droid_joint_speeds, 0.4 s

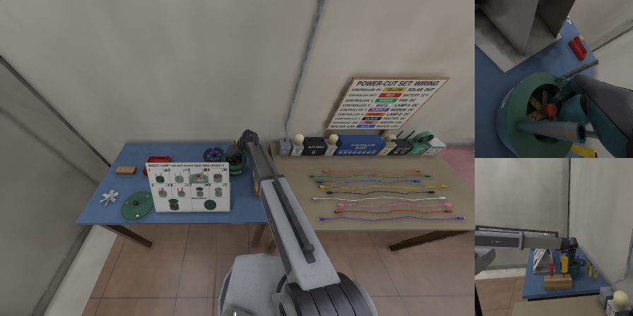R joints -26 80 224 31 -71 -95, 661 391 86, 19 -5 -98, -33 94 -11, 21, tips 15 20 122, 15 75 123, 6 37 87, -9 32 78, -18 32 70. Torso joints 717. Base. Camera 29 192 893, 62 17 -77, 27 -96 0

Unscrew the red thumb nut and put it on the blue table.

[-0.19, -0.03, -0.114, -0.88, 0.85, 2.30, 0.78, 0.000, 0.000, 0.000, 0.000, 0.000, 0.000, 0.000, 0.000, 0.000, 0.000, 0.000, 0.000, 0.000, 0.000, 0.000, 0.000, 0.000, 0.000, 0.000]
